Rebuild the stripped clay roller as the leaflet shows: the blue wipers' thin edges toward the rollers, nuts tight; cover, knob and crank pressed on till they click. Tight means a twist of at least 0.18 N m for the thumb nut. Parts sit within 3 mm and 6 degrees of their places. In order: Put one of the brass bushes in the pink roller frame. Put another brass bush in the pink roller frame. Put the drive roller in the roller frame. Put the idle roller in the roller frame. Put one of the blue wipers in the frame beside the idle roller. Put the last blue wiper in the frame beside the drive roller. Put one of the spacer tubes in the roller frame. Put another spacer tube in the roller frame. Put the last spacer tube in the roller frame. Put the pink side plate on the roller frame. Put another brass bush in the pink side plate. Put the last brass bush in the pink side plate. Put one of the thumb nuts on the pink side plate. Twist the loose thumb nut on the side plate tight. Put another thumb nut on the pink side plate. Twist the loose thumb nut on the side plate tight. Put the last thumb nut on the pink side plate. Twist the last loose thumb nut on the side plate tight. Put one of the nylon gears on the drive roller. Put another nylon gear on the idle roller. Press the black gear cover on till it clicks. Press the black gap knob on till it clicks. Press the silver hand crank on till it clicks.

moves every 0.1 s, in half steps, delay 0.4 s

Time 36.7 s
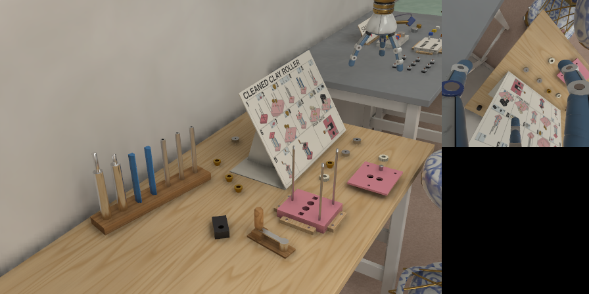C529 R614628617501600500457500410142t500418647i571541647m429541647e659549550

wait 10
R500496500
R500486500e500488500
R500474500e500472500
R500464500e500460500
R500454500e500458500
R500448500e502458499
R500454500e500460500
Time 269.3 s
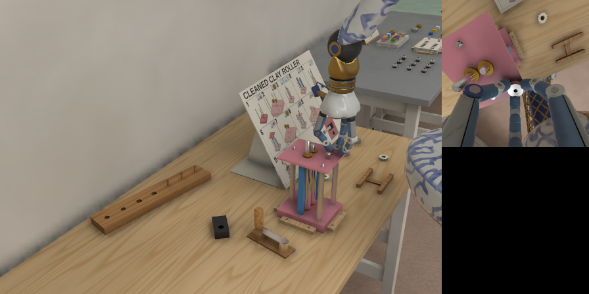C529 R561643512500600500600500498020t500483646i516509646m484509645e599518476

R500492500502390501500
R500498500502390501500
R500500500500392500500t500498500m499501500
R500500500500392500500i501501500
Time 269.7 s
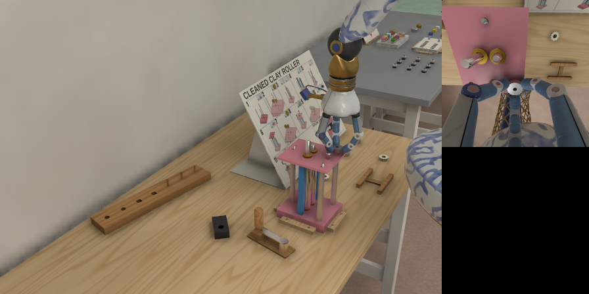C529 R561642512500600500586500551024t500480646i517509646m482509646e602516480

R500498500499392502500t500498501m498501501
R500498500499392502500i501501501
R500500500500392500500
R500500500500392500500t500499500
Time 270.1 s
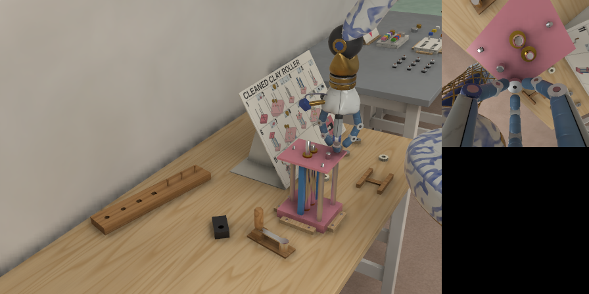C529 R561641512500600501520499598025t500480646i518510646m482510646e605515485

R499500502500390500500m500501500
R500500500502390501500
R500500500502392501500
R500498500500392500500
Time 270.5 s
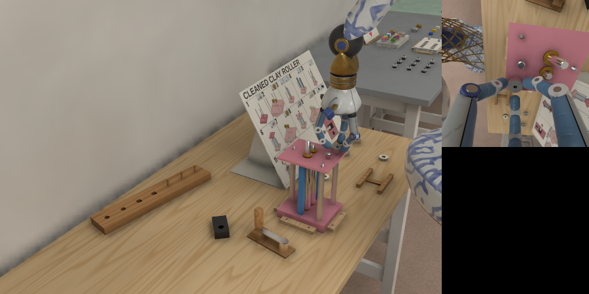C529 R561641512500600500433500574029t500478647i519511647m480511647e607514491

R502500501500392500500
R502502501500392500500
R500504500500390500500
R499508502500390500500
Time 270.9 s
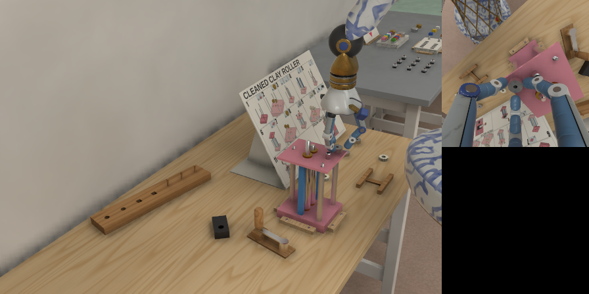C529 R561641512500600500401500511030t500477647i519511647m480512647e609514494

R499508502502392501500
R500508500502400501500t500503500i497498500m503498500e499504516
R501506498500436500500t500505500i496497500m504497500
R500502500500474500500t500505500
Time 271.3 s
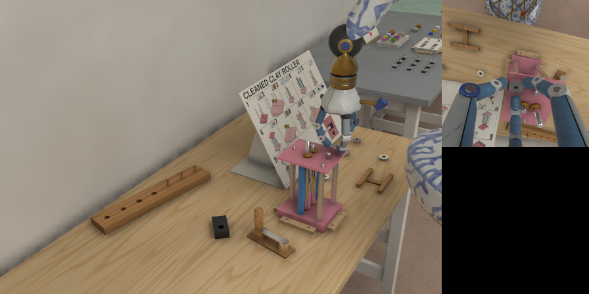C529 R561642512500600500425500434030t500477647i519511647m480512647e610514499

Rt500503499i495497498m504497498
Rt500506496i489494494m510494494
Rt500501500i498499499m503499499
Rt500502500i496498498m504498499
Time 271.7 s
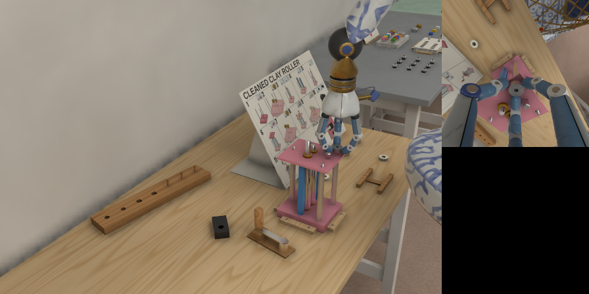C529 R561643512500600500483500401025t500479647i518510647m482510647e610515503

R500498500500508500500t500506498i490494495m510495496
R500500500500546500500t500512495i483490491m517490491
R500500500500588500500
R500500500498608499500t500509496i484492493m514492493
R500500500498610499500t500508497i486494494m512493494
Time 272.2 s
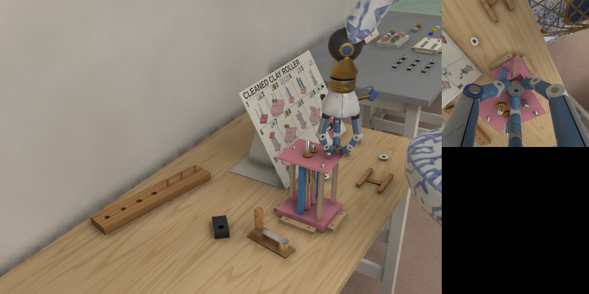C529 R561643512500600500486500401022t500482646i517510647m483510647e610515503

R500500500500610500500t500507497i487495495m510494495
R500500500500610500500t500506497i488496495m509495496
R500500500500610500500t500505498i489497496m507496497
R500502500498608499500t500504498i490498496m506496497
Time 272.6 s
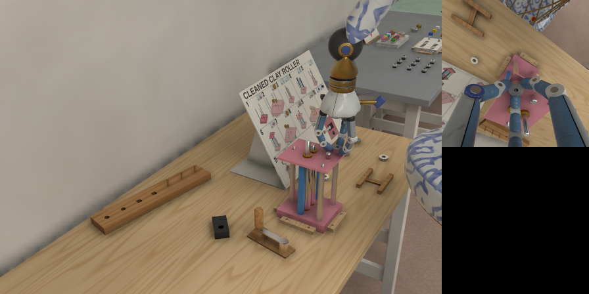C529 R561643512500600500436500423020t500483646i517508647m484509646e609515500

R500502500498608499500i491498496m506497497
R499500502500610500500m506497497
R500500500500610500500e490502472
R500502500500610500500t500507497i489497495m508496496
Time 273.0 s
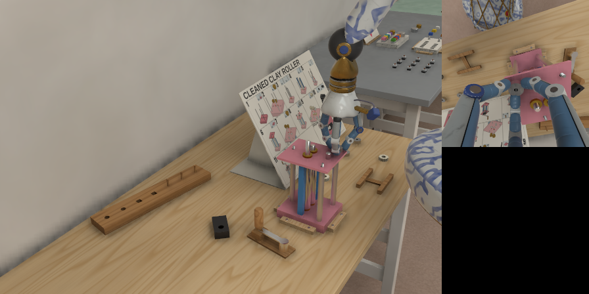C529 R561643512500600500400500496021t500483646i517509647m484509647e607515495

R499502502500610500500t500508497i488496495m509495496
R499502502498610499500t500508496m510495495
R500502500498610499500t500509496i487495495m511495495
R500500500501610498500i488495495
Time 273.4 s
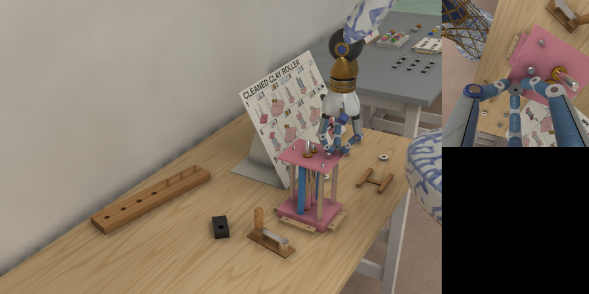C529 R561643512500600500430500571021t500482646i517509647m484509646e605515490

R502502501501608498500t500509496i487495494m512494494
R502502501500608500500
R502502501500608500500
R502502501499610497500i488495494
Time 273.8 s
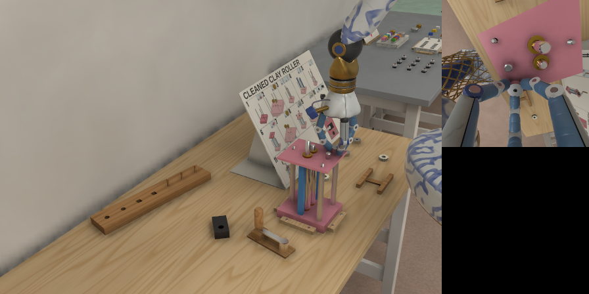C529 R561643512500600499507501600020t500482646i516509646m484508646e603516486

R502502501499610497500e482512465
R502502501501604498500
R500502500500564500500
Rt500510496i488494495m513495494
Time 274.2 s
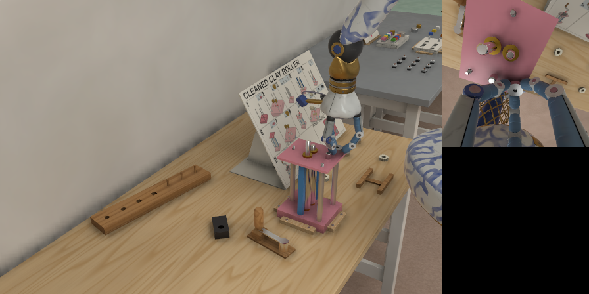C529 R561643512500600500578500563020t500482646i516509646m484508646e601516481

hold
Rt500510495i488493494m514494493
R500500500500500500500
Rt500510496
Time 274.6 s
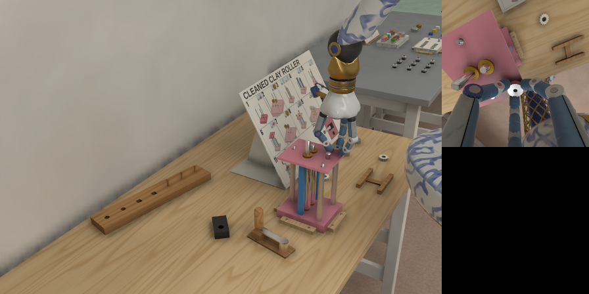C529 R561643512500600500600500499020t500482646i515509646m483508646e598518475

hold
hold
R500500500500500500500
hold
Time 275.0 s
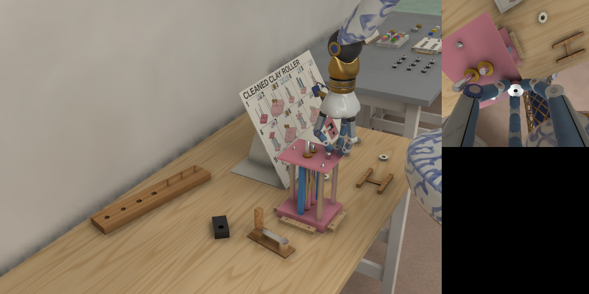C529 R561643512500600500600500497020t500483646i516509646m484508646e598518474

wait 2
Ri488493494m513494494
R502502501500496500500t500505498i494497497m506497497
R503502499500486500500t500499500i500500501m500500501
R503498499500450500500i501500500m499501500
R503494499500412500500t500498500i502501500m499502500
R500490500500394500500i502501499m498502499
R500488500502392501500t500499499i502501499
R500492500501392503500t500499499
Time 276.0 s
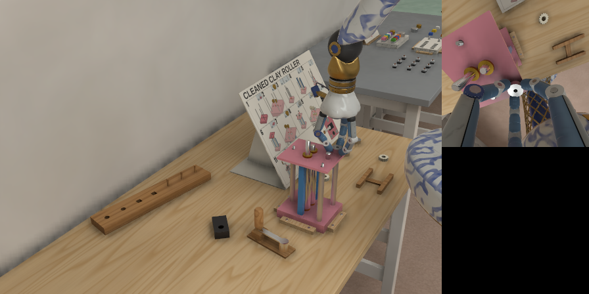C529 R561643512500600500600500501021t500482646i516510647m483508646e598518475

R500496500500390500500t500498500i502501500
R499498502500392500500
R499500502500392500500m500501501
R500500500500392500500
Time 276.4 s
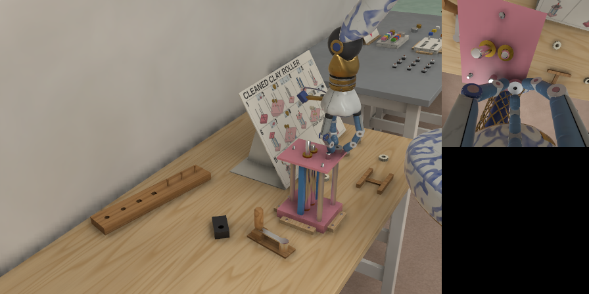C529 R561642512500600500573500568026t500480646i518511646m481510646e602516480

R500500500499392502500
R500498500499390502500
R500498500500390500500
R500500500502392501500
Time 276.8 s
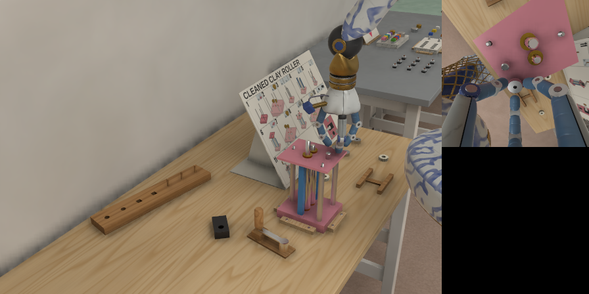C529 R561641512500600500489500599029t500478646i520512646m480511646e605515486

R500500500500392500500
R502500501500392500500
R501500503500392500500
R500500500500392500500
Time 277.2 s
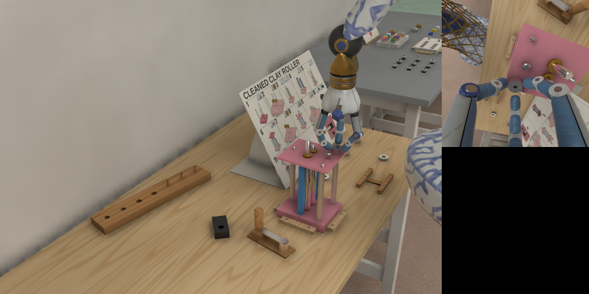C529 R561641512500600500426500567029t500478646i520512646m480511647e607514490

R500500500500390500500
R500504500502390501500e503502514
R500508500502392501500
R500510500500392500500
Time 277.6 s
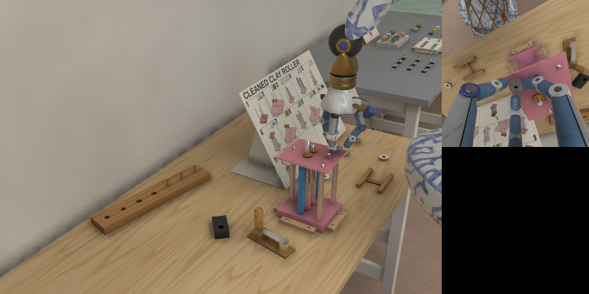C529 R561641512500600500400500491029t500478646i520512646m480511647e609514494

R500508500500398500500t500502500i498499500m503498499
R500506500500436500500t500504500i497498500m504497499
R500502500500474500500i497498500
Rt500499500i500499500m501500500
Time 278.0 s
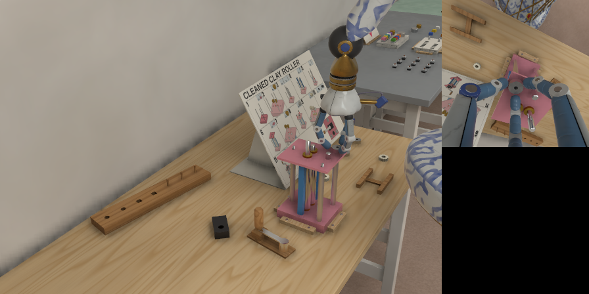C529 R561642512500600500440500420029t500478646i520512646m480511647e609515498

Rt500502499i495497498m505497498
Rt500507497i490494495m511494495
Rt500510495i486492492m514492492
R500500500500508500500t500508496i488493493m513493493
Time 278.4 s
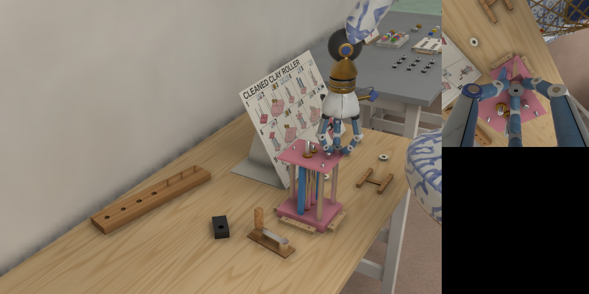C529 R561644512500600500486500401024t500481646i518511646m483509646e609516502

R500500500500544500500t500507497i488494494
R500498500500582500500m512494494
R500498500500600500500i487494494m513494494
R500500500500604500500t500509496i485493493m515493493
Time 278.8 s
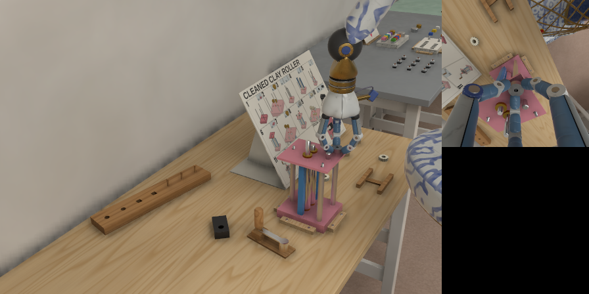C529 R561644512500600500486500401021t500483645i517509646m484508646e609516502

R500500500498602499500t500511495i483492491m516492491
R500500500498602499500t500512494i482492490
R500500500500602500500e491498473
R500498500500602500500m516492491
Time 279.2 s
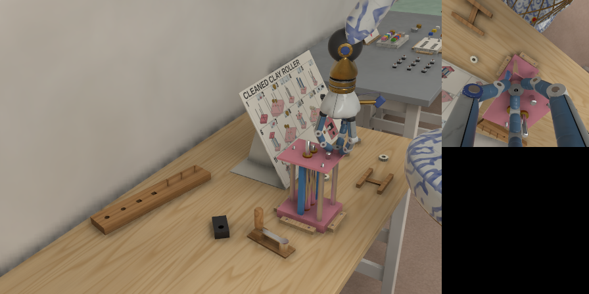C529 R561644512500600500439500421020t500483645i517509646m484508646e608515499

R500500500500602500500
R500500500500602500500i482493491
R498500499500604500500
R498500499498604499500
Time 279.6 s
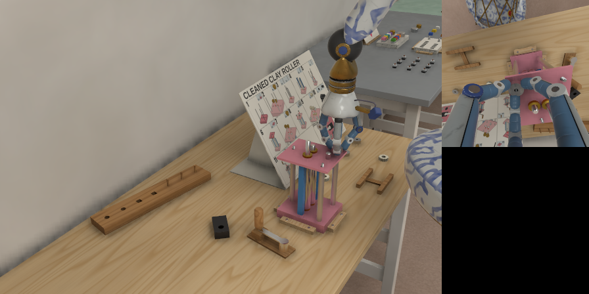C529 R561644512500600500401500487020t500483645i517508646m485508645e606515494

R499500502498602499500
R499500502500602500500
R500500500500602500500
R499500502500596500500
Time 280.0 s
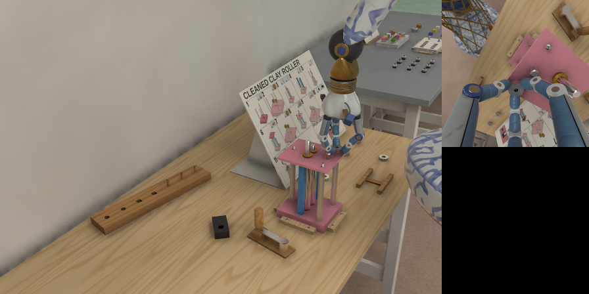C529 R561644512500600500420500561020t500483645i517509645m485508645e605515490

R499500502500560500500
R499500502500520500500i482494491m517493491
hold
hold
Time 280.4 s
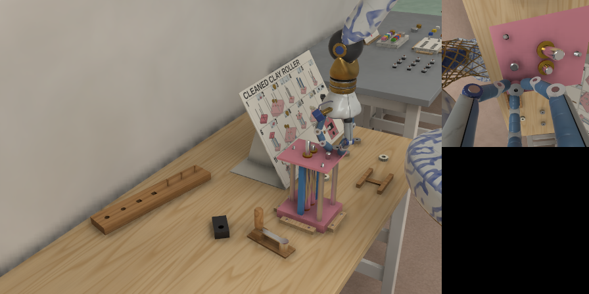C529 R561644512500600500486500599020t500483645i517509645m485507645e603516486

R500500500500514500500t500518491i475489485m524488485e495502490
R499500502500528500500t500519490i473488483m526487483
R499500502501534498500t500517491i475490485m523489485
R499500502501534498500t500513493i479492488m520491488
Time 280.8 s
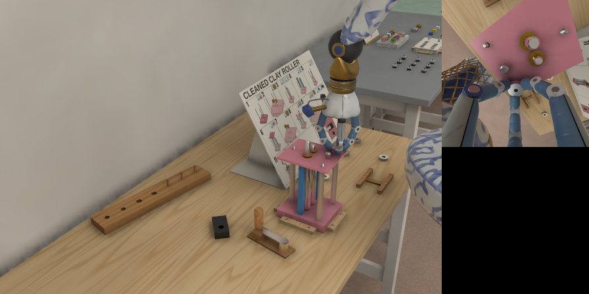C529 R561644512500600500513500599020t500483645i517509645m485508645e602516484

R499500502500534500500t500515492i476491486m523490486
R501500503500536500500t500518490i474489484m525488484
R502500501500534500500t500519489i472489482m526486482
R500500500500534500500
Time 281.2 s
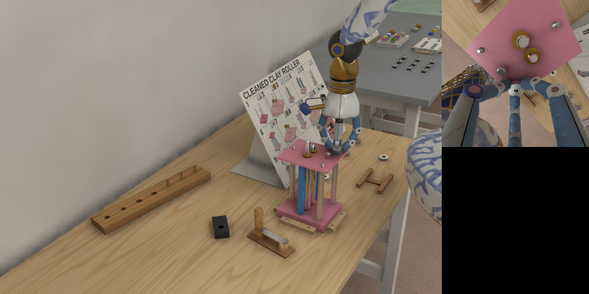C529 R561644512500600500530500595019t500483645i517509645m485508645e601516482

R502500501500534500500
R502500501500534500500t500516491i474491485m521485485
R501500503500536500500t500518490i472490483m523483483
R502500501498536499500
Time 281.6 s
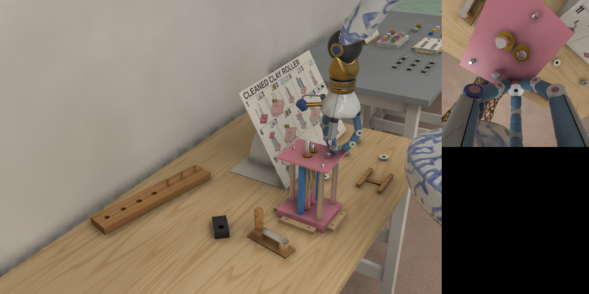C529 R561644512500600500554500584019t500484645i517508645m486510645e601517481

R502500501498534499500
R502500501501534498500i471491482m523482483
R502500501501536498500
R502502501500536500500
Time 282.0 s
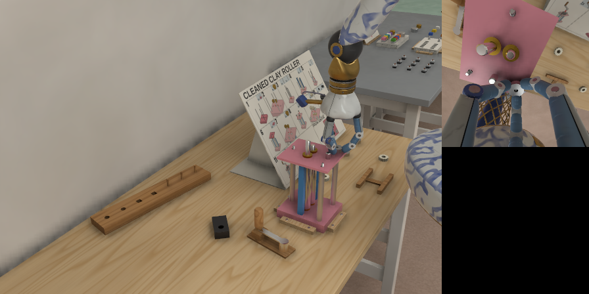C529 R561644512500600500574500567019t500484645i517508645m486510645e600517479

R502500501500534500500
R502500501500534500500
R502502501498536499500t501518490i471493483m522481483
R502502501498534499500
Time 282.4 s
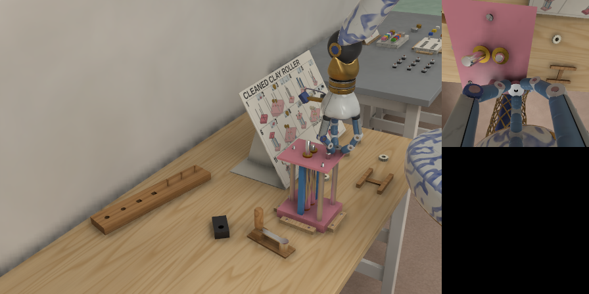C529 R561644512500600500589500545019t500484645i517508645m486510645e599518477

R502500501501526498500
R503500499501518498500
R503502499500514500500t501519490i470494483m521479483
R502500501500512500500
